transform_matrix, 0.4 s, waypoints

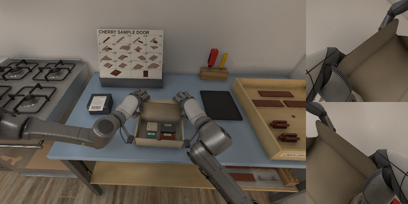R 600 -81 180, 67 23 -70, 62 34 70, 72, tips 11 7 134, 25 95 135, 7 96 135, -11 96 131. L 601 88 181, 66 -25 -71, -61 36 -70, 71, tips 12 -8 133, 25 -95 135, 6 -95 135, -12 -96 131. Base. Camera 136 6 670, 71 5 -70, 7 -100 0
right matrix: -0.404 0.621 0.671 0.600 0.911 0.342 0.232 -0.081 -0.085 0.705 -0.704 0.180; gripper: 0.072; thumb: 0.011 0.007 0.134; index: 0.025 0.095 0.135; middle: 0.007 0.096 0.135; ring: -0.011 0.096 0.131
left matrix: -0.431 -0.613 0.662 0.601 -0.898 0.360 -0.252 0.088 -0.084 -0.704 -0.706 0.181; gripper: 0.071; thumb: 0.012 -0.008 0.133; index: 0.025 -0.095 0.135; middle: 0.006 -0.095 0.135; ring: -0.012 -0.096 0.131
base: 0.000 0.000 0.000

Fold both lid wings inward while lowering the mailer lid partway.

right matrix: -0.379 0.463 0.801 0.571 0.910 0.344 0.231 -0.080 -0.169 0.817 -0.552 0.157; gripper: 0.070; thumb: 0.012 0.009 0.134; index: 0.025 0.095 0.136; ring: -0.012 0.097 0.131
left matrix: -0.407 -0.456 0.792 0.572 -0.899 0.356 -0.257 0.088 -0.165 -0.816 -0.554 0.158; thumb: 0.012 -0.008 0.134; index: 0.025 -0.095 0.136; middle: 0.007 -0.096 0.135
